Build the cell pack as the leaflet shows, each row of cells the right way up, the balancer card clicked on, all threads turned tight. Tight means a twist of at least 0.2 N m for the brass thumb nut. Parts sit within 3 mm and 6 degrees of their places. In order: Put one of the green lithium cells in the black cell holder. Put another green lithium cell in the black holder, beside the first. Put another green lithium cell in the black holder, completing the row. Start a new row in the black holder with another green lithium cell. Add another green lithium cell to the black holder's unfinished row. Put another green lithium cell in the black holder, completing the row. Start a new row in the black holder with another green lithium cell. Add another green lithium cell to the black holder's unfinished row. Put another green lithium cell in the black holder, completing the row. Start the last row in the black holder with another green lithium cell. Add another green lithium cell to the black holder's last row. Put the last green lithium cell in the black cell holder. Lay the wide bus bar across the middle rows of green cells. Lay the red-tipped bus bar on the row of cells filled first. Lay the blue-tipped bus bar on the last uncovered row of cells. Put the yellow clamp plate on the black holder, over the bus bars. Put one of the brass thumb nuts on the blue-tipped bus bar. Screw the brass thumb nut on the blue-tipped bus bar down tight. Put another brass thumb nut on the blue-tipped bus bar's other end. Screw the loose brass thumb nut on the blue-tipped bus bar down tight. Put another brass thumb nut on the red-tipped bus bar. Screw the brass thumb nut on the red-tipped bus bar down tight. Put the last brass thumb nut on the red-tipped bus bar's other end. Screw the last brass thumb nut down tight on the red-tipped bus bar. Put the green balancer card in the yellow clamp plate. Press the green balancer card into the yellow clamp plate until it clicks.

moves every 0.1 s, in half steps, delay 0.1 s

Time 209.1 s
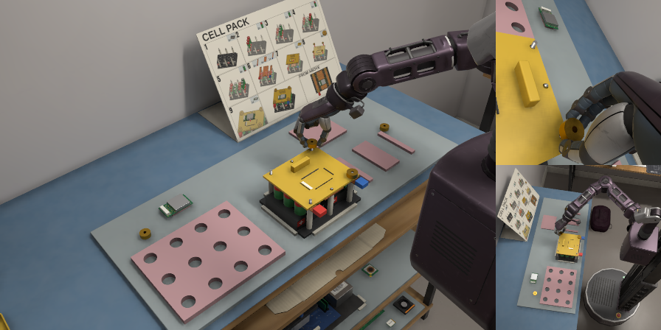C540 R530689483499600497402499520018t512524604i520555605m505554605r491536547l481535542e618630476

R499510497m501498500l500500501
R499508497
hold
hold
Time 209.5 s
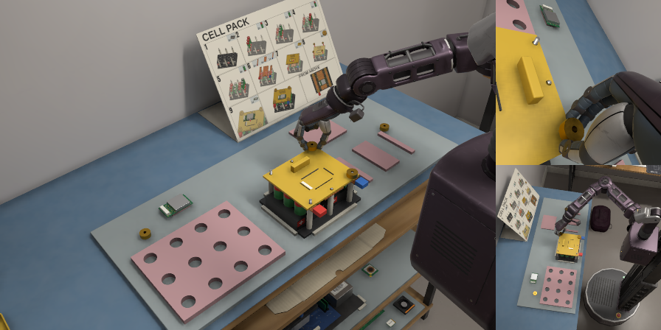C540 R530690483498600497402499520019t512523604i520554605m506555605r491536547l481535543e618630476

R499502497t500506499i499496499
Rt500502500i500499500m500499500
Rt500499500i500501500m500501500
R499502497t500497500i500504500m500504500
Rt500495500i500507500m500506500
Rt501493500i500507500m500507500r500500503l500500501
Rt501496500i500504500m500504500r500498505l501498503
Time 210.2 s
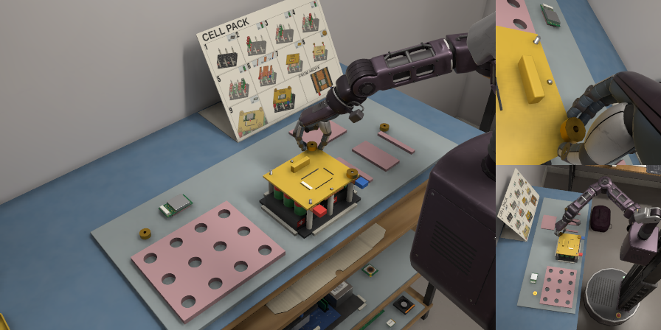C540 R530691483499600497402499520027t512519604i520559605m506559605r491536547l481535543e618631476

Rr501497505l501497504
R499498502r500499504l501499504
R504496523504500497500r500501503
R502494538506500497500r500500503l500501502
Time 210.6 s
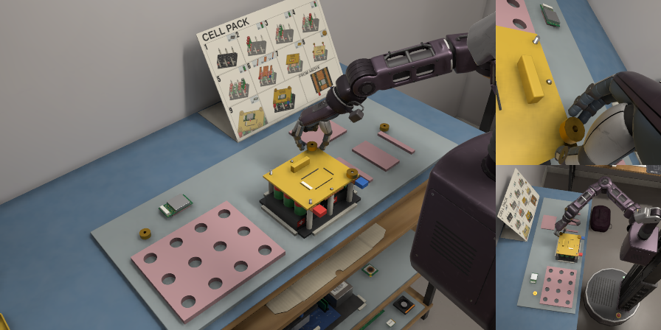C540 R530690484499600497402500520033t513516604i520562605m506562605r491534553l482533548e618631476

R483494527r500500502
R465498497l500500501
R463498455r500500501
R480498428
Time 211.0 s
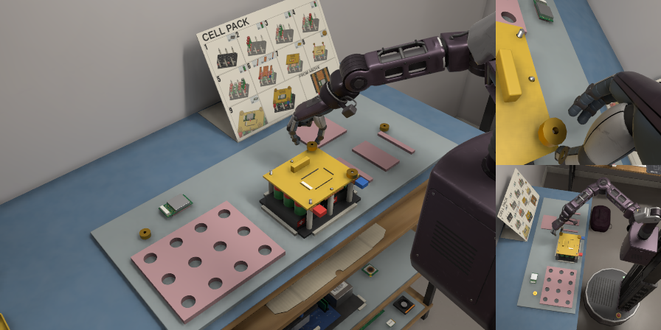C540 R526690486500600500402501520035t508514604i520562605m506562605r492534555l482533549e613630477

R508498422l501500501e510488499
R527496437t512508501e529488497
R541498488t505506500
R544500533t501502500
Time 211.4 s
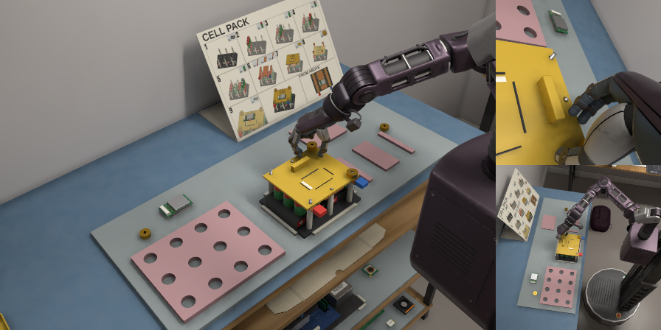C540 R530689475500600500402500520033t514517604i520562605m506562605r492534556l482533550e617629476

R532502567t499500500
R513502577m499499500
R487502566m498493499
R464500537i498494499
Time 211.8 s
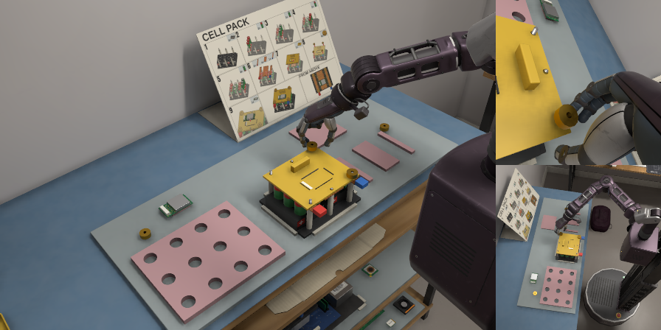C540 R533690487500600499402500520034t513517604i521565606m506563606r492534556l482533550e621630476

R451498489i499498500
R454498450e461488501
R476498423e482484499
R497498418e498486499
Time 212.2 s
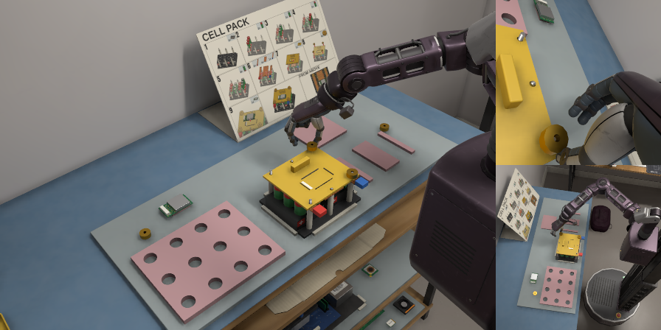C540 R526690484501600500402501520037t503512604i520561606m505562605r492534556l482533550e613629477

R520498434t511506501
R538498468t509508500
R547500519t502502500
R541500559
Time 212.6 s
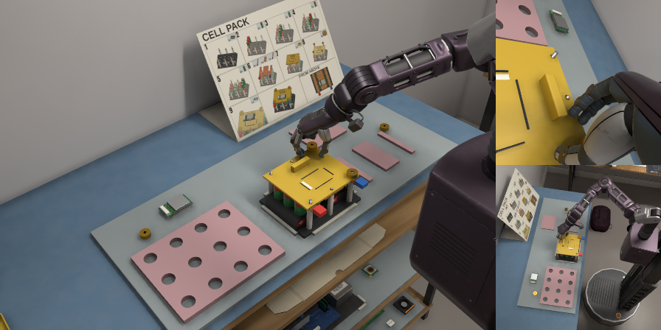C540 R531690477500600500402500520031t514517605i520561606m505562605r492534556l482533550e619628476

R518500576t498499500
R499502577
R474502547
R455498507e452496504
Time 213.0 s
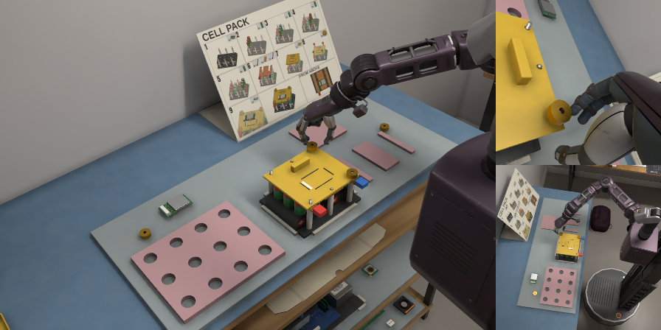C540 R532690490500600499402500520032t512517605i520562606m505562605r492534556l482533550e618630476

R450498459e453488502
R463498430
R488498421
R511498426t509504501
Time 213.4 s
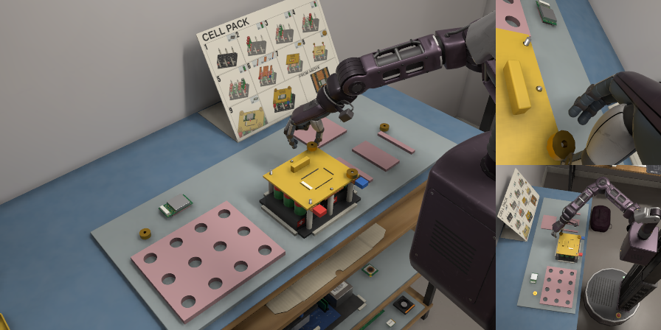C540 R526690481500600500402500520040t503509604i520561606m505562605r492534556l482533550e613627476

R530496457t512510501
R546498503t504504500
R545500547t500501500
R529500573e524500497
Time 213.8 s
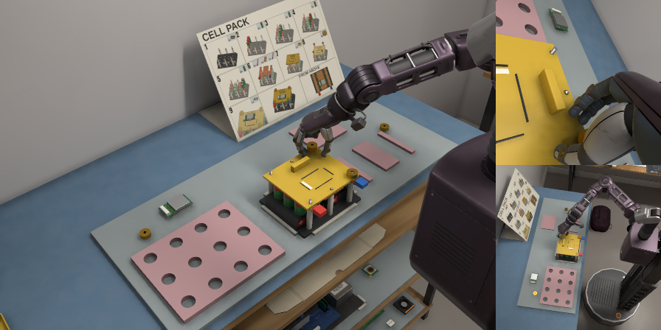C540 R532690479500600500402500519033t514517605i520561606m506565606r492534556l482533550e620628476

R502502576e493500501
R482502563m499494499
R462500520
R452498476m500500499
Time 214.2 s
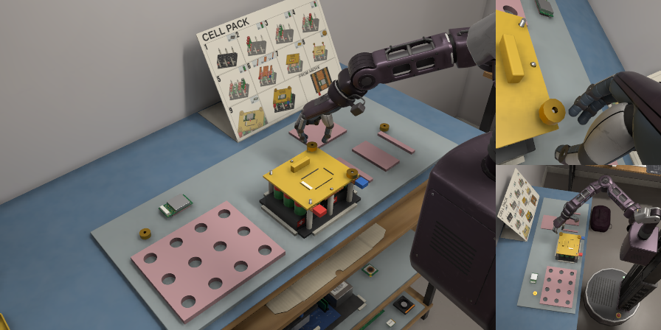C540 R531690490500600499402500520032t513517605i520562606m505562605r492534556l482533550e618628476

R459498437m500501500
R480498421
R508498422t505502500
R526496439t512508500e529488497
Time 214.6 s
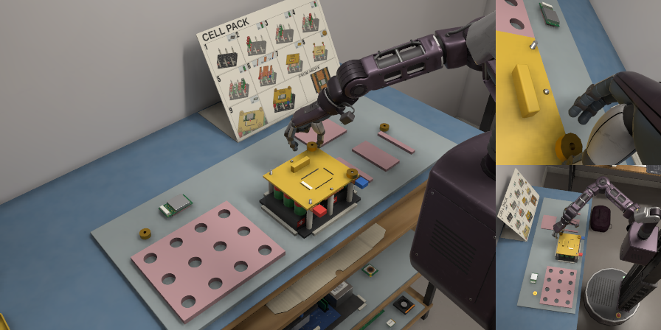C540 R526690478500600500402500520036t509513605i520561606m505562605r492534556l482533550e613627476

R541498488
R544500533t501501500
R532500567
R513500577
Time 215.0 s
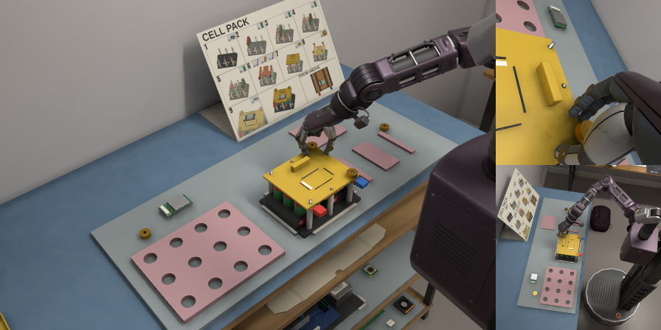C540 R533690481500600500402500519036t513517605i520563606m506569606r492534556l482533550e620626476

R487502566t499500500m499492499
R465502540m500497499
R451500489m500499500
R454498450e462482500
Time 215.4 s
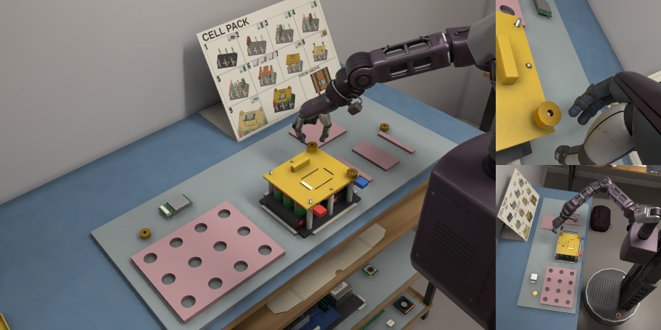C540 R528690490500600499402500520032t513517605i520562606m505561605r492534556l482533550e614628476

R474496422e480480498
R497496418e496484498
R520498434t511506501
R538498468t509508500
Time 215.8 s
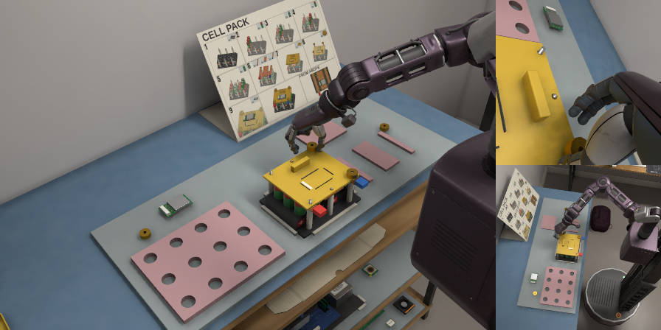C540 R527690476500600500402500520034t511515605i520561606m505562605r492534556l482533550e613624476

R548500521t502502500
R539500558
R518500576
R498502574
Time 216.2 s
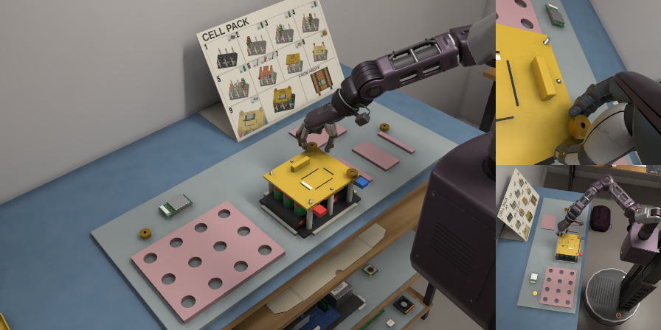C540 R533690484500600500402500519036t513517605i521567606m506565606r492534556l482533550e620625476

R474502547m500496499
R453500506m500499500e451496503
R451498460
R465498431
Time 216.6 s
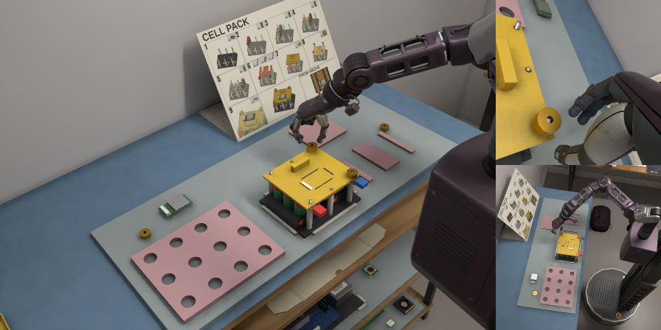C540 R527690488500600499402501520032t513517605i520562606m505562606r492534556l482533550e612625476

R488498421
R509498425
R530496457t511509500
R546498503t503503500
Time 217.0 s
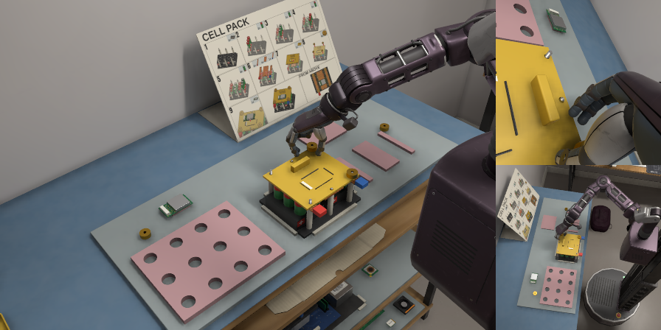C540 R528690475500600500402500520033t513516605i520561606m505562606r492534556l482533550e614624476

R545500547t500501500e543496496
R528500570
R501502569
R485502549m499494498
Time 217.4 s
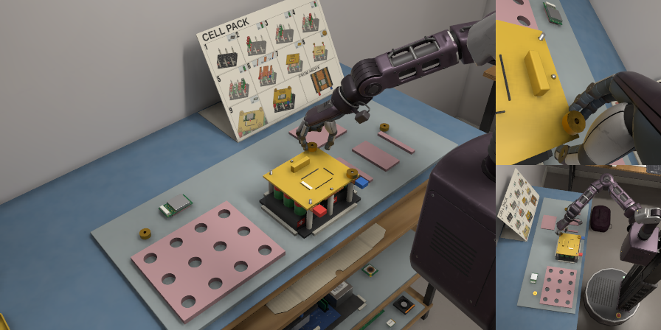C540 R533690486500600500402500519034t513517605i521566606m505563606r492534556l482533550e619624476

R483500523m500499499
R488498505
hold
hold
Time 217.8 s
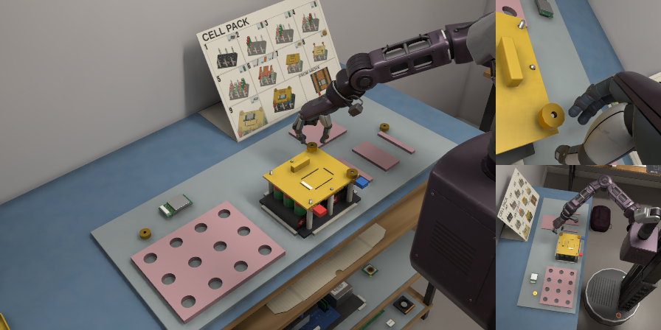C540 R531690489500600499402500520032t513517605i520561606m505562605r492534556l482533550e616625476

R497498496
R481498492
R468496480502500501500
R465496451
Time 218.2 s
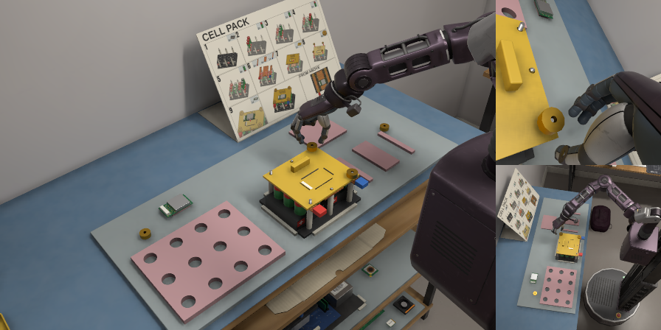C540 R528690488500600500402500520032t513517605i520561606m505562605r492534556l482533550e613625476

R478498427e483482498
R505498423e504484497
R526496439t510507500e524490497
R542498486e545496497
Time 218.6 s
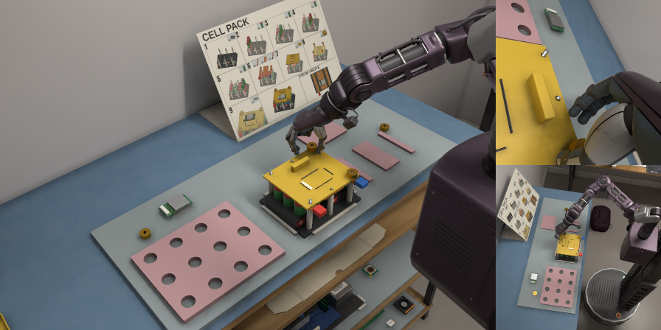C540 R528690476500600501402500520033t512516605i520561606m505562605r492534556l482533550e613622476

R545500531t501501500e543498496
R531500565
R514500578
R488502568m498491499
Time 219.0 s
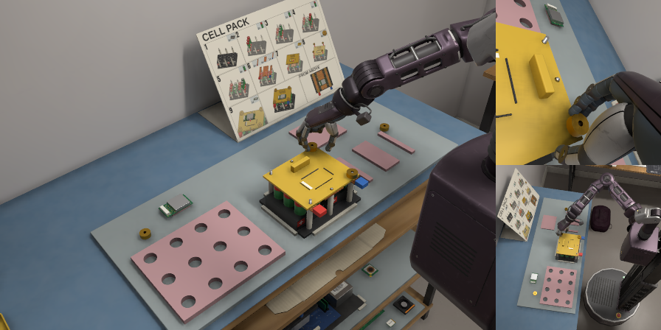C540 R533690482499600500402499519037t513517605i521566606m506568606r492534556l482533550e619622475

R468502542
R453500490m500499500
R454498450m500501500
R473498424
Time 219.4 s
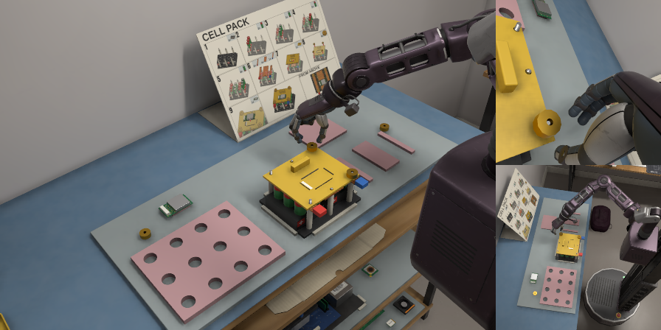C540 R527690487500600500402500520033t512516605i520562606m505561605r492534556l482533550e612623476

R494498419e493480496
R519498435t509506500e515486497
R540498469t506506500
R548500521t501502500
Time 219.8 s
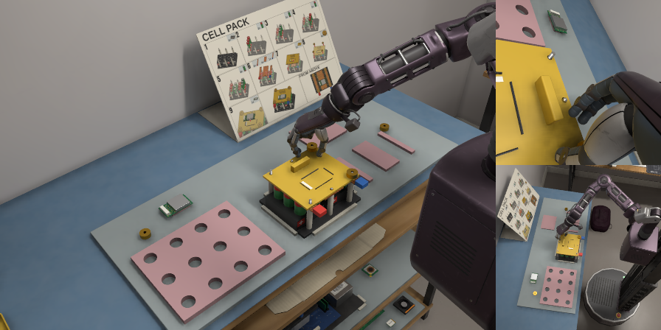C540 R529690475500600501402500520032t513517604i520561606m505562605r492534556l482533550e614620475

R539500558
R516500575t499499500
R497502576m498492499
R476502548i498494499m499494499
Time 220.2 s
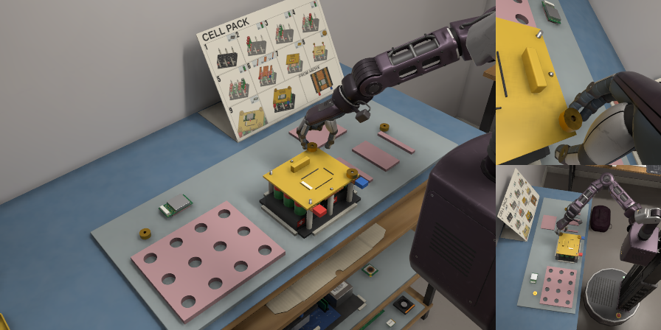C540 R533690487500600500402500519034t513517605i520564606m505563605r492534556l482533550e618622475

R455500507m500498500e449494502
R450496459e451482498
R463496430m500501500
R491498420m500501500
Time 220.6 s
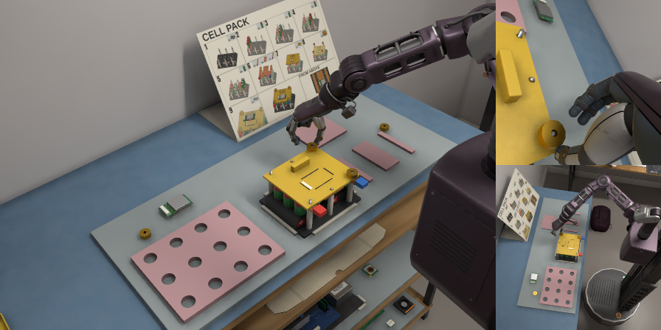C540 R526690484500600501402500520035t505513604i520561605m505561605r492534556l482533550e610620475

R512498427t508504500
R532498463t509509500
R545500504t502503500
R544500549e550516500
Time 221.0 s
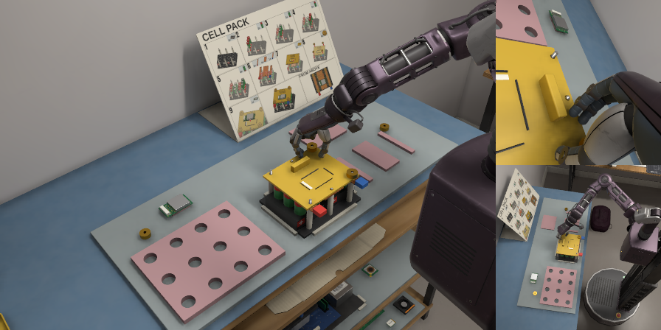C540 R531690476500600501402500520031t514518604i520561605m505562605r492534556l482533550e615619475

R527500572t499499500
R501502578m499495499
R479502564m499492499
R461500517i499495500m500498500
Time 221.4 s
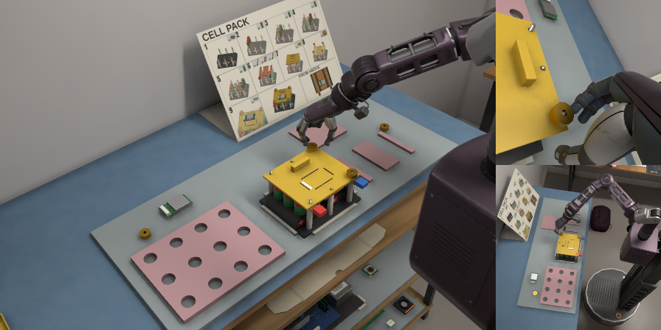C540 R532690490500600500402500520033t513517604i520563605m505562605r492534556l482533550e617622475

R452498471i500499500
R461498433m500501500
R480498419
R509498425e506480497
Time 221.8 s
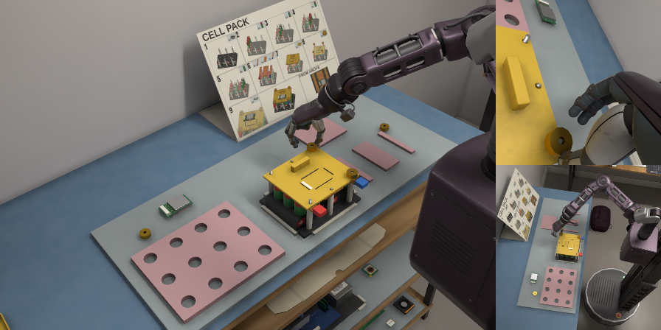C540 R526690482500600500402500520039t505510604i520561605m505562605r492534556l482533550e611621475

R530496446t509508500
R543498496
R545500538t501501500e548512499
R530500571t499500500e536522501
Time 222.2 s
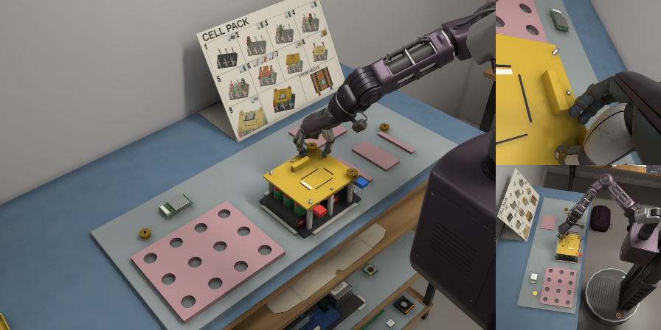C540 R532690478499600500402499519033t514517604i520561605m506565606r492534556l482533550e617619475

R512502579
R485504565m498491498
R464502533i498493499m500497499
R450498484i500498500m500499500
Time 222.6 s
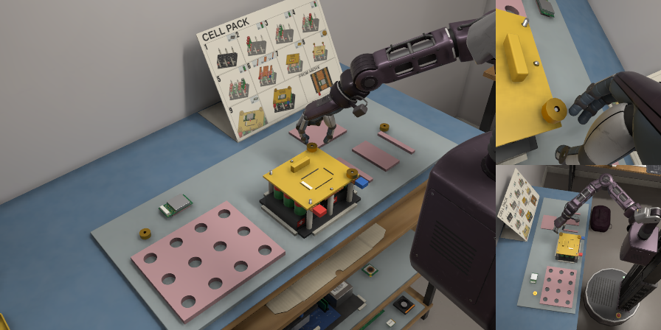C540 R531690490500600500402500520032t513517604i520562605m505561605r492534556l482533550e615623476

R455498444
R479498422i500501500
R500498420e497480496
R523496442t511507501
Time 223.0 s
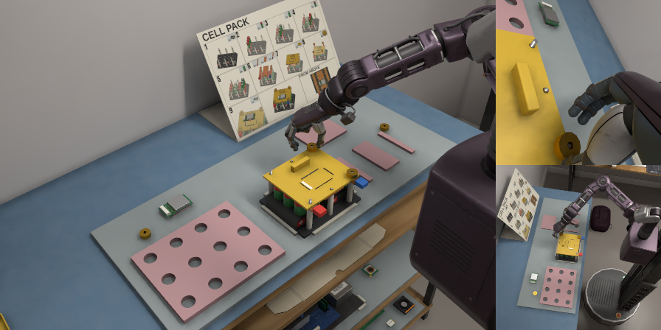C540 R526690479500600500402500520036t509513604i520562605m505561605r492534556l482533550e611621475

R541498479
R548500529t501501500
R537500561
R513500576
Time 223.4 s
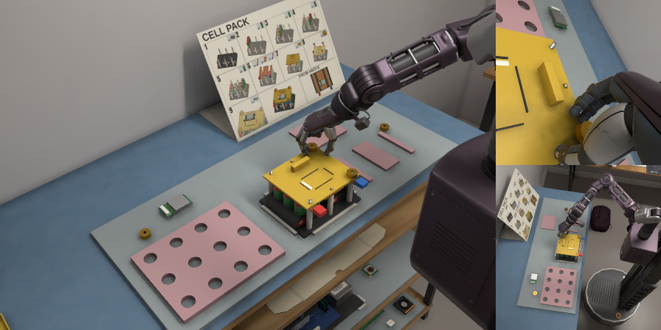C540 R533690478499600500402499519034t513517604i520562605m507567606r492534556l482533550e617620475

R495502572
R473502542i498493500m499496499
R453500499m500499500e449496502
R451498453i500499500
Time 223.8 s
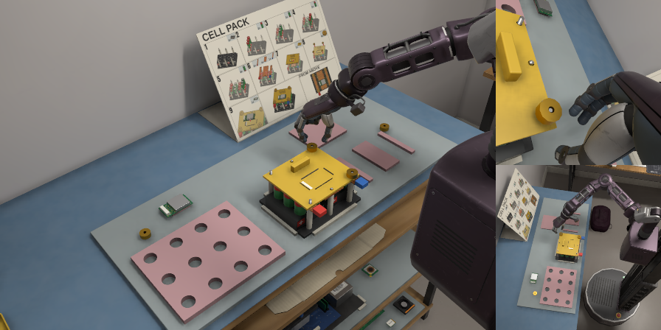C540 R530691489500600500402500520032t513517604i520562605m505561605r492534556l482533550e613622476

R466496425m500501500
R496498420
R517498432t511503501
R524498486t511507500e533512502
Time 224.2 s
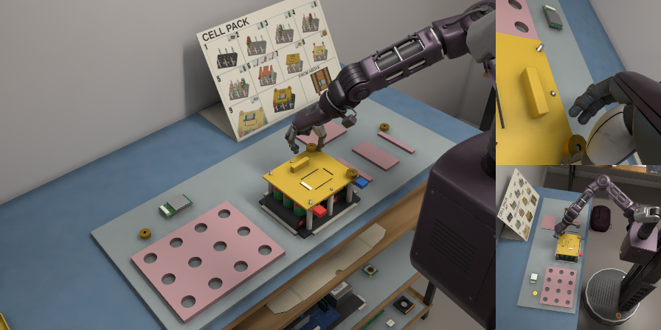C540 R527690477500600500402499520034t511515604i520561605m505562605r492534556l482533550e611618475

R523502537t503502500e530518503
R514502549t500501500e517516502
Rt498500500
hold
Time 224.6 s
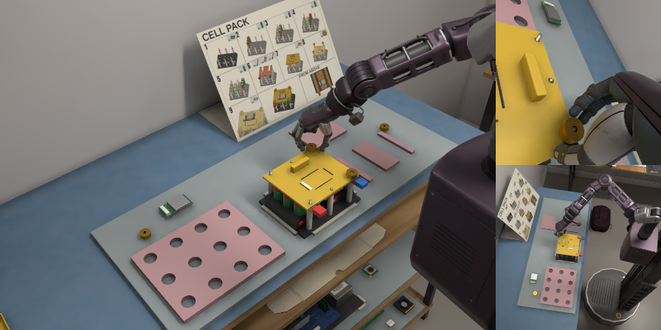C540 R530691483500600500402500520032t514517604i520561605m505562605r492534556l482533550e615621475

hold
hold
R497500496t500511500i500489500m500488500
R497502494501500498500
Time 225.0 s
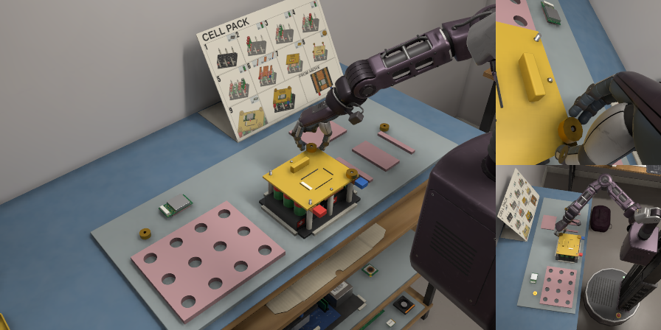C540 R530691483500600500402500520029t513519604i520560605m505560605r492534556l482533550e615621475

Rt500511500i500489500m500489500
Rt501506498i499497498m500499498r500500499l500500499
Rt502519492i498493496m500494495r500500497l500500498
Rt504530486i498487494m500489493
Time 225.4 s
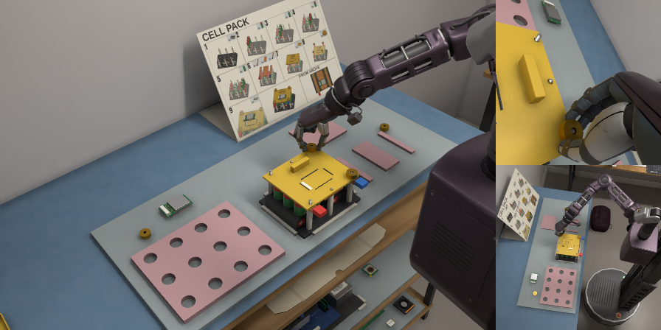C540 R530691482501600501402500520018t512525604i520555605m505555605r492534555l482533549e614621475

Ri498485495m500488494l500500498
R497498496500504500500t504529487i498483494m499486494r500500498l501500498
R497498496500508500500i497483494m499485494r500500498
R497498496500514500500r500500498l501500498
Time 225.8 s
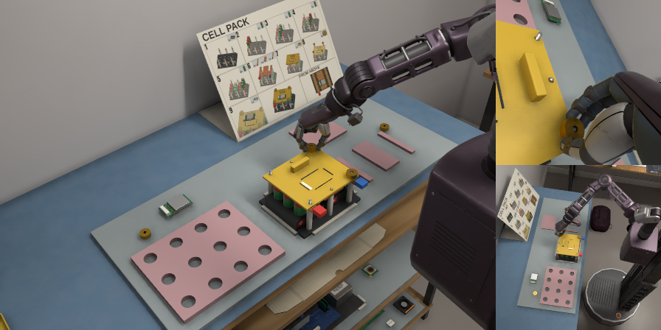C540 R530691482500600500402500522015t512526604i521554605m504553604r492534552l483533547e614621475

R497498496500522500500t505529486r500500498l500500498
R499498497500528500500
R499498497500534500500t507530486r500500498l500500498
R499498497500540500500
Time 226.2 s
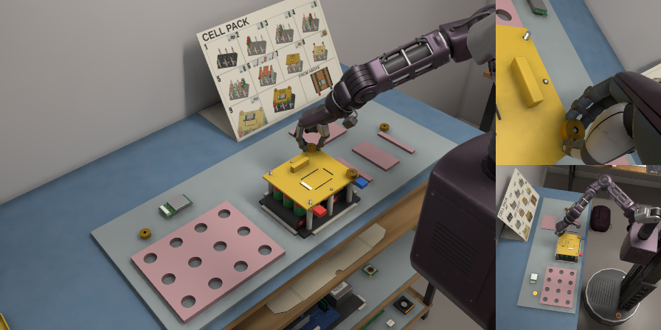C540 R530691482500600500407500536015t509526604i521554605m504554605r492534550l482533545e614621475

R499498497502544501500r500501498l500501499
R497498496502544501500
R497498496500544500500t510529486l500501499e479498500
R499498497500544500500
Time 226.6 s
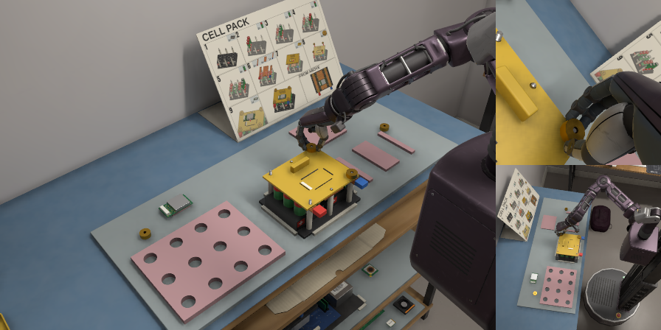C540 R530691482500600500422500563014t507526603i521553605m504554605r492535548l482534544e611623476

R499498497500544500500t512530485r500501499l500501499
R499498497500542500500
R498498499500544500500
R496498498501544498500t513529485
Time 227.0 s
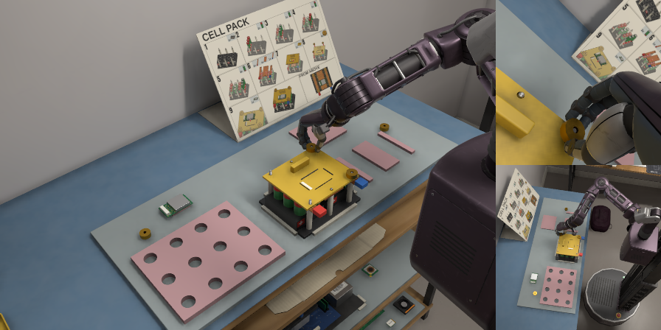C540 R530691482500600500444500583014t507527603i521553605m504554605r492536547l482535543e606623476

R497498496501544498500e460488494
R497498496500542500500t515530485e457474490
R499498497500528500500
hold
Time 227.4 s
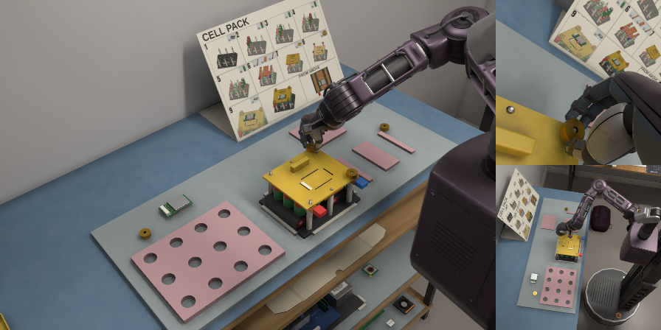C540 R530691482500600500467500594014t507526603i521553605m504554605r492536547l482535543e599620474

hold
R499498497500512500500e483484493
R497498496500522500500t516530485i496485494e470474488
R497498496501530498500e461466483
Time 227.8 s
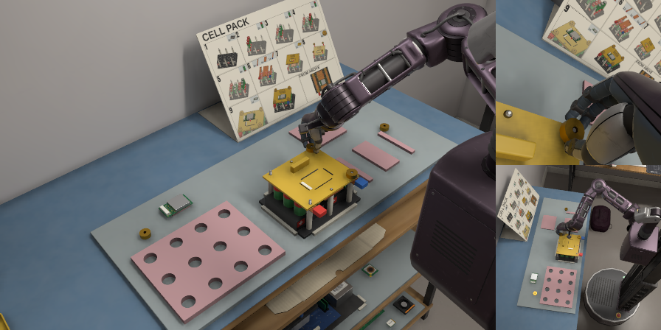C540 R530691482500600500473500596014t507526603i521553605m504554605r492536547l482535543e596618473

R497498496499528497500t517531485i497484494m500485493e463472484
R499498497498520499500
Rt518531484i498484494
hold
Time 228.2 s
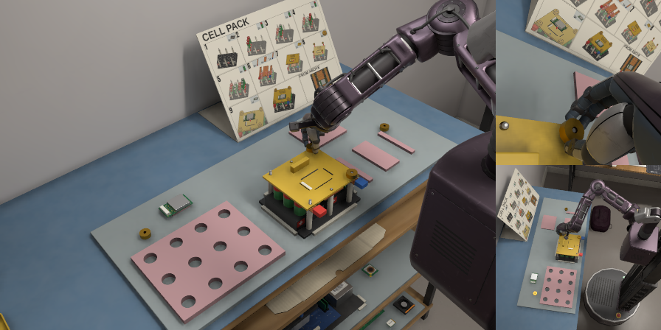C540 R530691482500600499486501599014t508526603i521553605m505554605r492536547l482535543e592615471

hold
Rt517531484i496483493m500488494
R497500496500500500500
hold
Ri496481493
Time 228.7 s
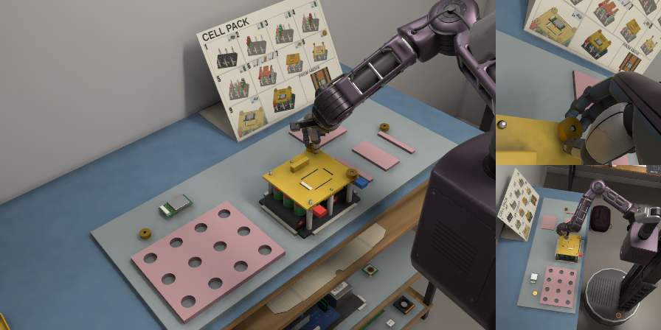C540 R530691482500600500486500599013t510527603i521554605m504551604r492536547l482535543e592615472

hold
Rt514528487i496482493m500491496
Rt508513496i497492497m500496498
Rt500499500i499500500m500501500
Rt500497500i500503500m500503500
Rt501496500i500505500m500504500
Rt503489500i500510499m500511500r500499502l500499501
